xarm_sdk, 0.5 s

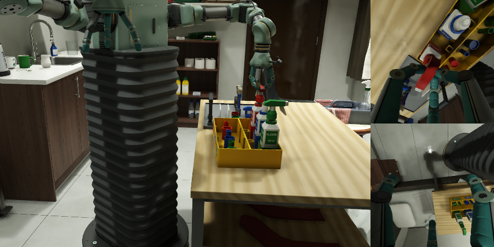R 338 -346 438, 0 0 -100, 0 100 0, 142, tips 0 -82 147, 71 41 147, -71 41 147. L 469 314 235, 0 0 -100, 28 -96 0, 13, tips 0 13 142, 21 -10 145, -8 1 140. Base. Camera 1130 -933 525, -62 72 -31, 75 66 1
right.set_servo_cartesian([338.0, -345.6, 437.8, 179.9, 0.0, -180.0])
right.set_gripper_position(850)
right.move_thumb(0.0, -81.8, 146.7)
right.move_index(70.7, 40.8, 146.7)
right.move_middle(-70.7, 40.8, 146.7)
left.set_servo_cartesian([469.4, 313.9, 234.8, -179.9, -0.2, 16.0])
left.set_gripper_position(79)
left.move_thumb(0.0, 13.2, 142.4)
left.move_index(20.5, -10.4, 144.9)
left.move_middle(-7.7, 0.9, 139.8)
base.move(0.0, 0.0, 0.0)

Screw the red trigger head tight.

right.set_servo_cartesian([338.6, -345.0, 437.7, 179.9, -0.1, -180.0])
left.set_servo_cartesian([467.7, 317.6, 231.5, -179.8, -0.4, -11.1])
left.set_gripper_position(0)
left.move_thumb(0.0, 2.1, 136.3)
left.move_index(-6.3, 12.8, 123.8)
left.move_middle(7.4, -13.1, 135.8)
base.move(0.2, 0.0, 0.0)
